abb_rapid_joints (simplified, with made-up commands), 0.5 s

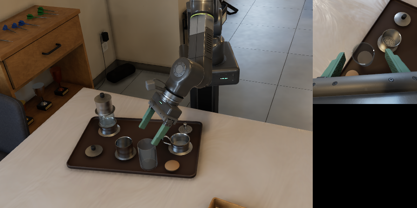R joints 9 50 83 -59 37 -80, 675 -252 131, 28 -57 -78, -89 -45 0, 83. Torso joints 413. Camera 1516 -164 822, -82 -6 -57, -1 100 -8
MoveAbsJ [9.4,50.1,83.0,-58.6,36.8,-80.5], v10, fine, tool0;
g_MoveTo 83.0;
Set_torso [412.9];

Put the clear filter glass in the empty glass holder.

MoveAbsJ [11.3,56.0,81.2,-64.0,33.4,-75.2], v150, fine, tool0;
g_MoveTo 70.0;
